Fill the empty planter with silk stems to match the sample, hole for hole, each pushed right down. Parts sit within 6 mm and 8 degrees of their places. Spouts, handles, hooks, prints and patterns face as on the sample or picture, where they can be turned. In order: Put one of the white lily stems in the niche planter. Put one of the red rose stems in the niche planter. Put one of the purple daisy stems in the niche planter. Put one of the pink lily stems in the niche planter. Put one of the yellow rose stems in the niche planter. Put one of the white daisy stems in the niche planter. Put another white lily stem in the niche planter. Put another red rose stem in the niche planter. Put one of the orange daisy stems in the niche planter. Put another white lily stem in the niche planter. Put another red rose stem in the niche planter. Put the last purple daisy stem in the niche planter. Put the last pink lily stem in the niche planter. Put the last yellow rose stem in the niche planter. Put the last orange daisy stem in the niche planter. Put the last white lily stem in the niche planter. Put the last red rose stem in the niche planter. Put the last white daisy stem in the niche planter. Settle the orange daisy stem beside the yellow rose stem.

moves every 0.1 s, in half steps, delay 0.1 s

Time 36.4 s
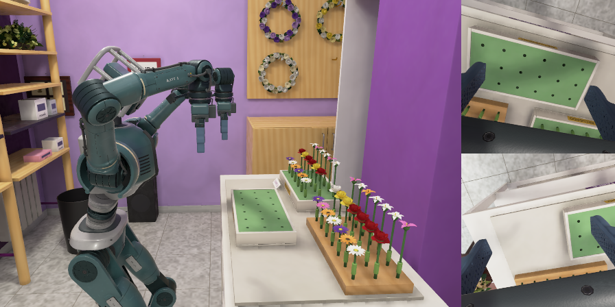C515 R480561495500600500490500600110e427522444 L493567563500600500491500600110e452526624

hold
R500496500 L500496500
R500482500e500482500 L500482500e500482500
R500466500e500464500 L500466500e500464500
R500456500e500456500 L500456500e500456500
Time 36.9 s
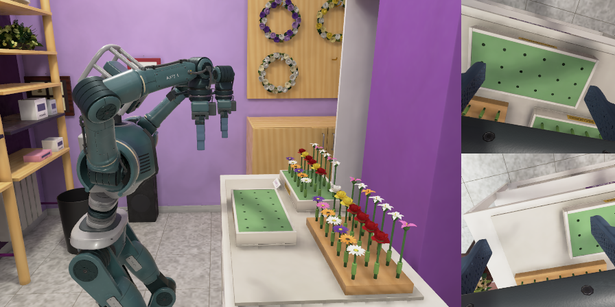C515 R480558495500600500490500600110e427520444 L493564563500600500491500600110e452525624

R500448500e500456502 L500448500e500456498
R500450500e500456502 L500450500e500456498
R500458500e500458502 L500458500e500458500
R500460500e500460500 L500460500e500460500
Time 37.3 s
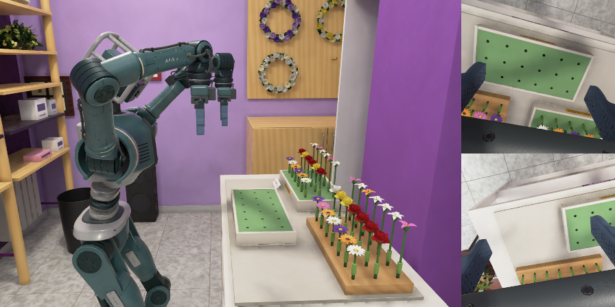C515 R480547495500600500490500600110e427510444 L493554563500600501492499600110e452515624

R500460500e500460500 L500460500e500460500
R500464500e500462498 L500464500e500460502
R500474500e500464496 L500474500e502464504
L500490500e502480502
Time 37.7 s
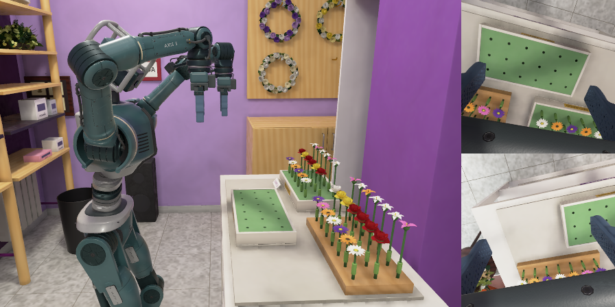C515 R480539495500600500490500600110e427501444 L493545563500600500492500600110e452506624

hold
R500500500
hold
hold
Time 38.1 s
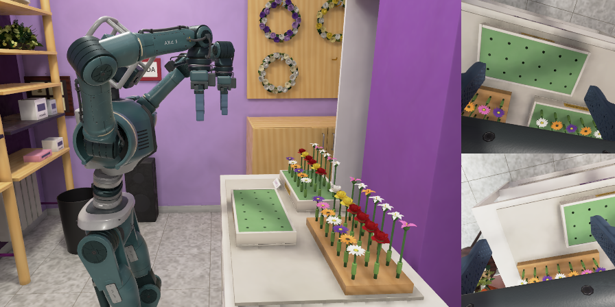C515 R480538495500600500490500600110e427499444 L493545563499600500491499600110e452504624

hold
B500499505
B500498515
B499496525
B499494535
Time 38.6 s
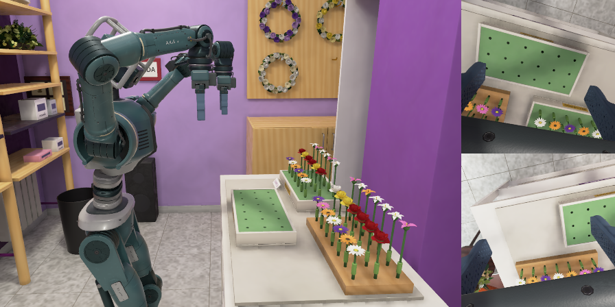C515 R481538497500600500488500599110e429499444 L492545565500600500490499599110e450503625

B499493544
B499491552
B498490559
B498489566
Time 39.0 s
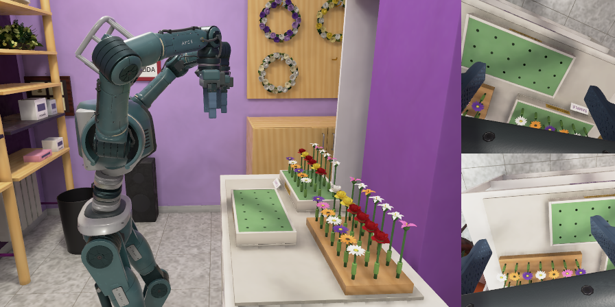C515 R487538506500600500475500597110e442499447 L489545575500600500477500597110e440503629

B498489571
B499488574
B499487576
B498487579
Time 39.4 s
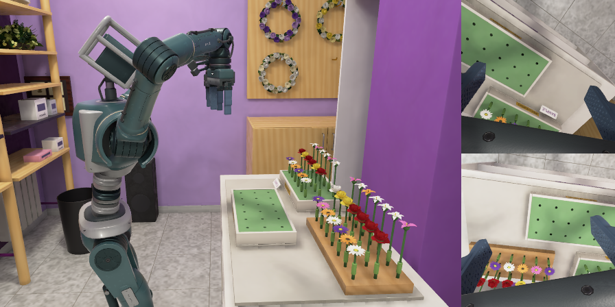C515 R493538522500600500455500589110e462499455 L481545590500600500456500590110e421503633

B498487579
B498488575
B499488574
B499488570
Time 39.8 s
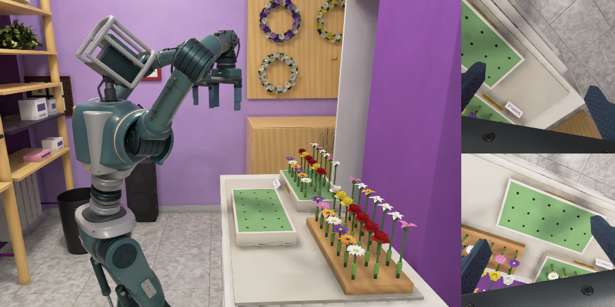C515 R497538542500600500435500576110e482499469 L468545605500600500436500577110e400503632

B498489563
B498491556
B499493548
B499494539
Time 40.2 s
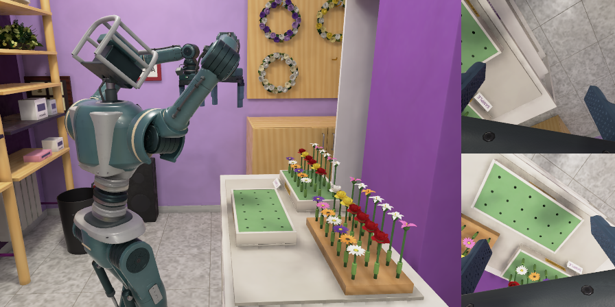C515 R496538558500600500421500562110e496499484 L456545614499600500422500563110e383503627

B499495530
B500496521
B500498510
hold
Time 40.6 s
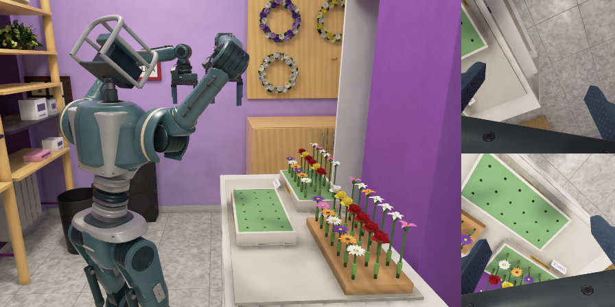C515 R494538566500600500416500554110e502499493 L449545618499600500416500555110e375503624

hold
hold
hold
hold
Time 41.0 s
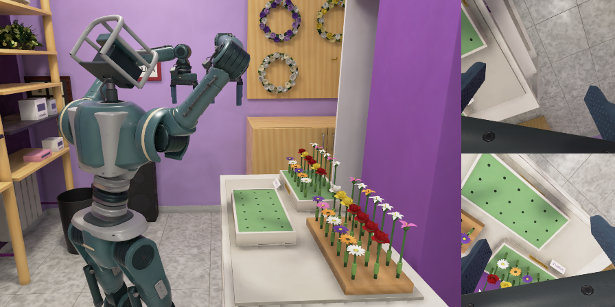C515 R494538567500600500415500553110e502499493 L448545618499600500416500554110e375503624

E490500
E465502
E431503
E401505
E384506
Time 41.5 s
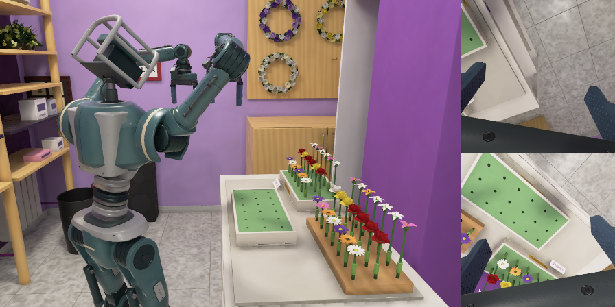C515 R494538567500600500415500553110e502499493 L448545618499600500416500554110e375503624

E384506
E403505
E436503
hold
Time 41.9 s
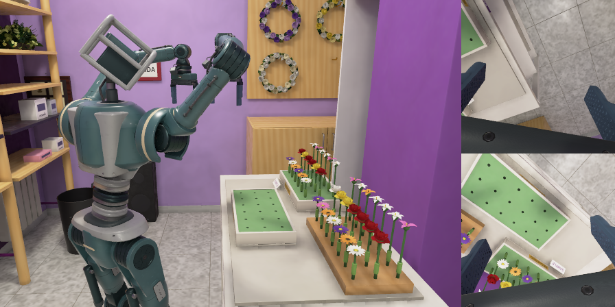C515 R494538567500600500415500553110e502499493 L448545618499600500416500554110e375503624

hold
hold
hold
hold
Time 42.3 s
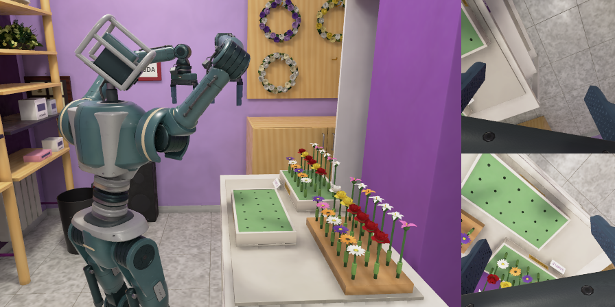C515 R494538567500600500415500553110e502499493 L448545618499600500416500554110e375503624

hold
L491500502
L480500506
L461500511
L444500514
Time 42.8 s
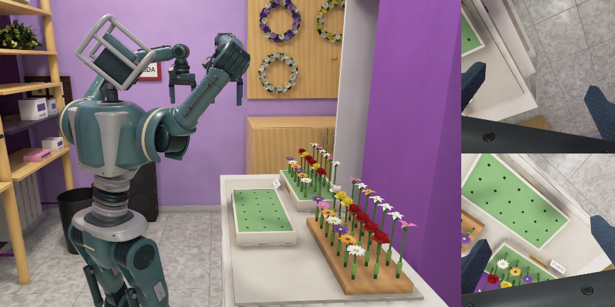C515 R494538567500600500415500553110e502499493 L445545619499600500416499554110e373504624

L433500520
L424500522e426506512
L421500522e423506510
L421500522e425512508
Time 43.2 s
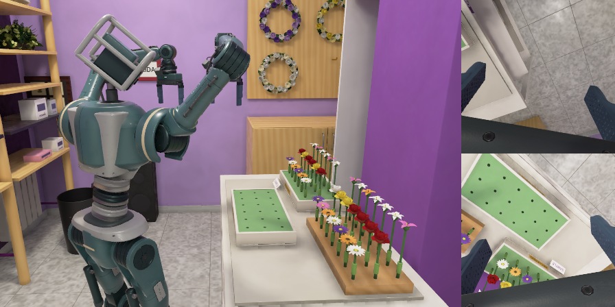C515 R494538567500600500415500553110e502499493 L430545624500600500416500554110e359505628

L429500521e434516506
L442500517e446516504
L459500513e463510503
L474500507
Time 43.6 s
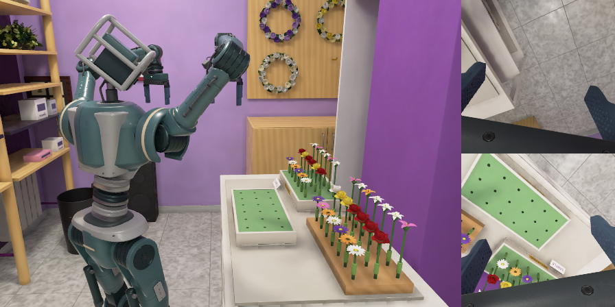C515 R494538567500600500415500553110e502499493 L415545628500600500416500554110e344508629

hold
L498500502
hold
hold
hold
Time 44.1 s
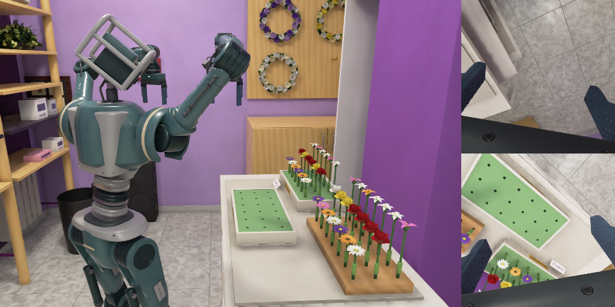C515 R494538567500600500415500553110e502499493 L413545629499600500416499554110e341509630

R502500498
R509498496500504498500
R518496491503508496500
R525496484503510494500e494502478
R535494478503512493500e489502473
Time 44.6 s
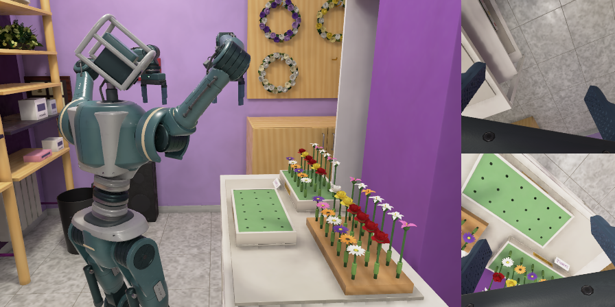C515 R497538565502600502418501557110e503499492 L413545629499600500416499554110e341509630

R542492473504516491500e490504468
R549492467506520489500e491506462
R555492460506522489500e490510457
R560494452506524489500e489514453
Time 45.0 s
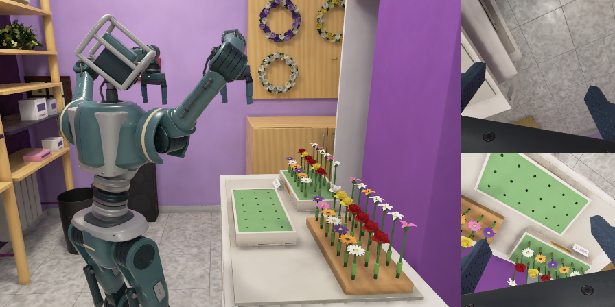C515 R507536559510599505426504567110e500500484 L413545629499600500416500554110e341509630

R563496447506526489500e487516451
R565498439508528489500e488522447
R566502431508530491500e488528445
R567508425508530491500e488532445
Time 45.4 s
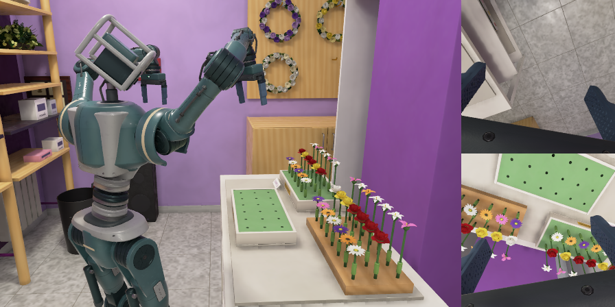C515 R521535546518598508442504581110e498504473 L413545629499600500416500554110e341509630

R563514425507530493500e490536447
R560522422507530495500e492542448
R557530423505528495500
R553536427505526497500
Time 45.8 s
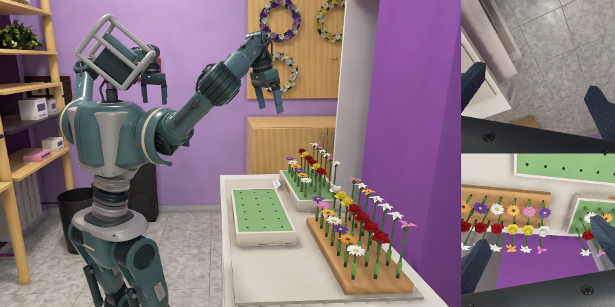C515 R535539529524597509462501593110e496513461 L413545629500600500416500554110e341509630

R548544432504524499500 L500500500
R545550437504524499500e500558465
R541554447502522500500e506562471
R537560456502518500500e508560479
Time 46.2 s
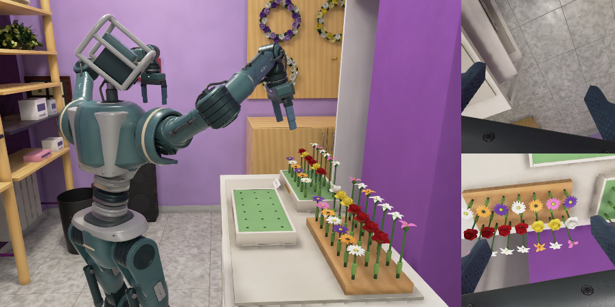C515 R546549514527596509480496598110e496525451 L413545629499600500416500554110e341509630

R531560465502514500500e509558483
R527558475500512502500e514556490
R525558484500510502500e517554497
R522556492500508500500e516550501
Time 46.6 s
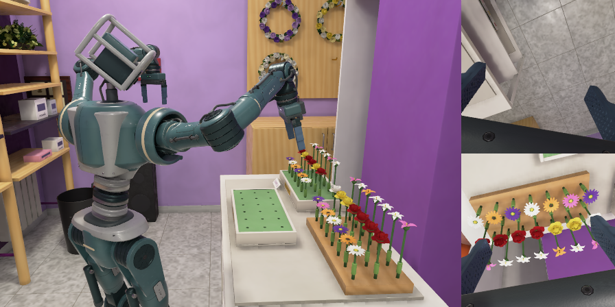C515 R553562507526596507491495599110e498538448 L413545629500600500416500554110e341509630

R520550500498506500500e516544503
R517544505496504499500e520540510
R517540509e519540510
R514536513498502498500e515532509
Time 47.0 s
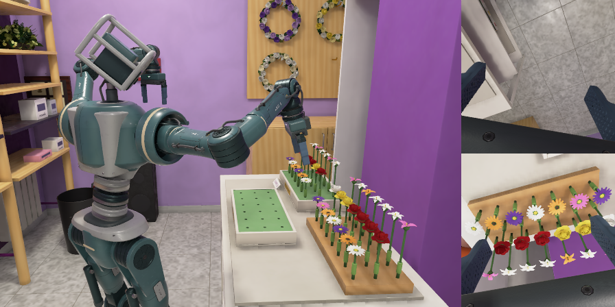C515 R557573507526596505495496600110e502549448 L413545629499600500416499554110e341509630

R512530512497502495500e516528511
R512524514e514522511
R510518514496500497500e514514511
R508514512496500497500e512512510
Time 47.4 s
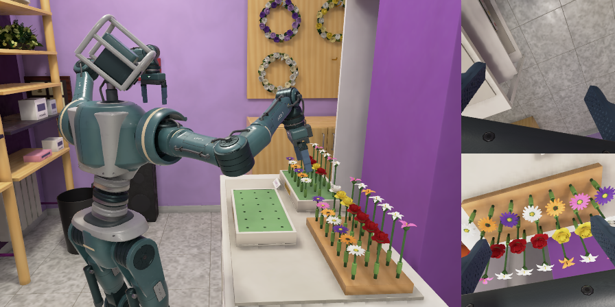C515 R560580510529596503495498600110e505555451 L413545629499600500416499554110e341509630

R506512511e509512508 Le500502500
R505510507498500498500e507510507
R505504505e505506505 Le500502502
R503502505498498498500
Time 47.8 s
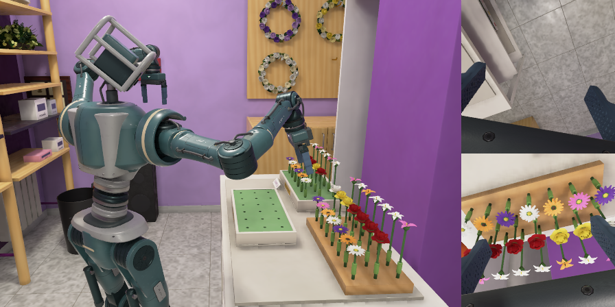C515 R561582512530595502495500600110e507558453 L413545629499600500416499554110e341510629

hold
R498502500500500500500
hold
R500500500
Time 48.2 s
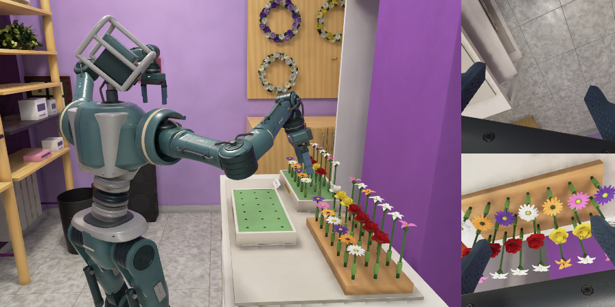C515 R562582513531595501495500600110e507558453 L413545629499600500416499554110e341510630

R502500500500500500460
R507502505500500500460
R515508509500500500460
R529518518500500500460
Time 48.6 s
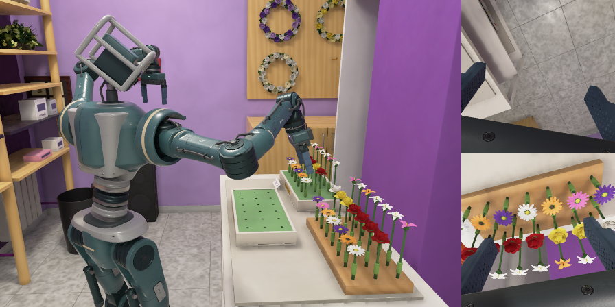C515 R563583513531595502495500600092e508558454 L413545629499600500416499554110e341510630

R543528529500500500460
R558536539500500498460
R569540544501500492460
R573540544501500484462
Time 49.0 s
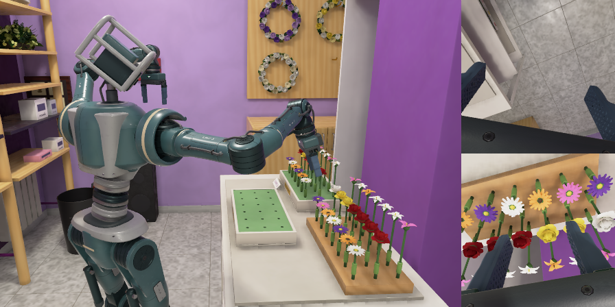C515 R573589520532595502495500600056e513557459 L413545629499600500416499554110e341510630

R575540545500500478500
R577540545501498472500
R577538545502498466500
R572538538503500464500
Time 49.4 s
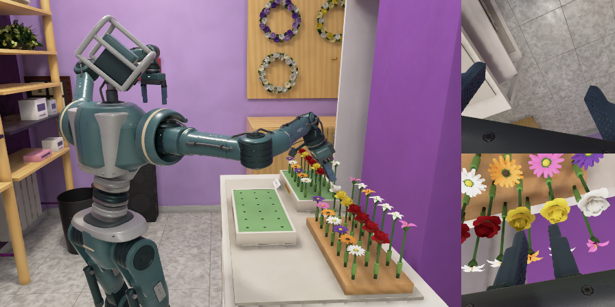C515 R590599530548588502494501600022e519556468 L413545629499600500416499554110e341510630

R568538529502500466500
R561538520504498470500
R555540512503498476500e510502520
R550542505501500484500e515504527
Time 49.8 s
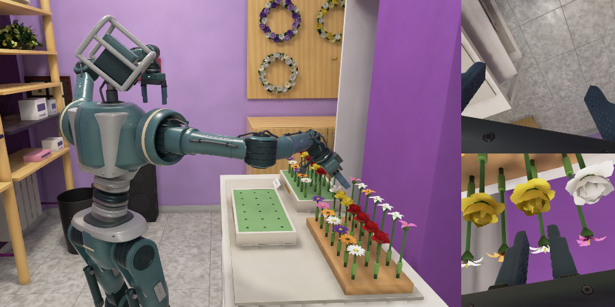C515 R605607536567574504494500600022e522558474 L413545629499600500416499554110e341510630

R546544505501500492500e514506531
R542540504
R536534503
R526526501
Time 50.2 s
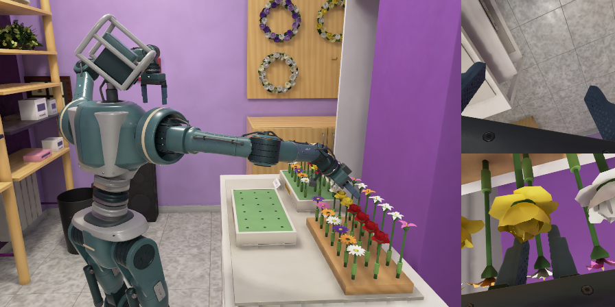C515 R615617537571571504494500600022e525559481 L413545629499600500416499554110e341509630

R516516499
hold
hold
R500500500
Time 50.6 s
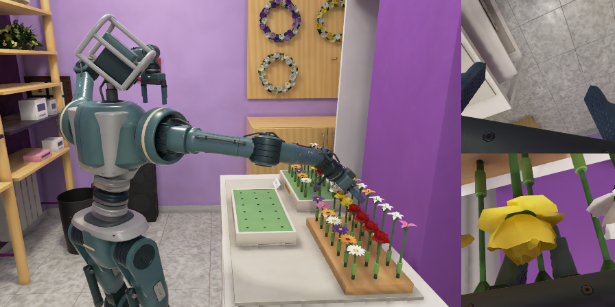C515 R618620537571571504494500600022e527561485 L413545629499600500416499554110e341509630

hold
R500500502500500500478
hold
R500500500
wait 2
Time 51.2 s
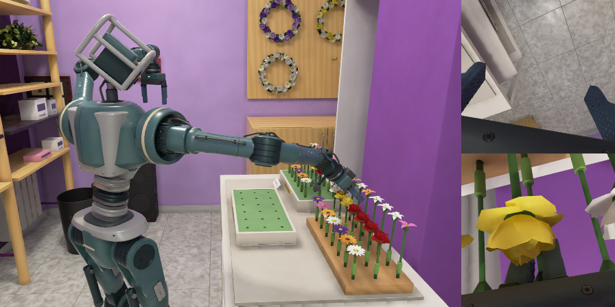C515 R618620537571571504494500600006e527561485 L413545629499600500416499554110e341509630

hold
hold
R500492500
R500482500
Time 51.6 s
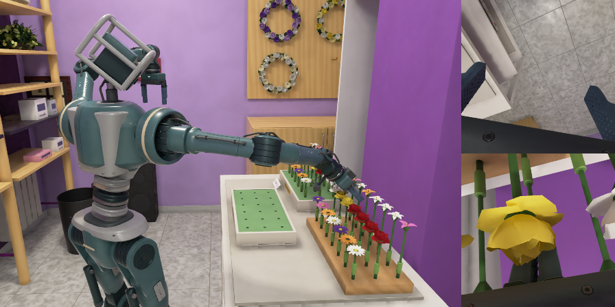C515 R618620537571571504494500600004e527561485 L413545629499600500416499554110e341509630

R500460500
R500440502
R495422505
R490408510
